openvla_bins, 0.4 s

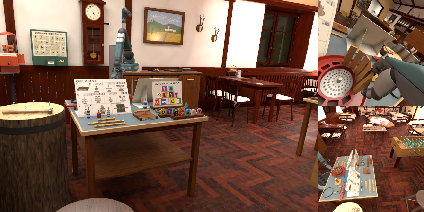R -439 -205 2289, 4 99 16, -29 17 -94, 19, tips 15 23 124, 15 71 125, 6 44 71. Base. Camera 1311, 5 -97 -25

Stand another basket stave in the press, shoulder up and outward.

136 93 124 138 114 132 52 128 128 128 128 128 128 128 128 129 128 128 128
